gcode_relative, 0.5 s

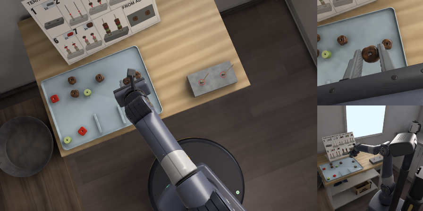R 590 -79 945, 60 -17 -78, -27 -96 0, 31. Base. Camera 360 -41 1869, 10 -7 -99, -66 -75 -1

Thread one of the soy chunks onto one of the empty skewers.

G91 G1 X-58.4 Y-85.0 Z52.8 A0.0 B0.0 C-1.8 S27.3
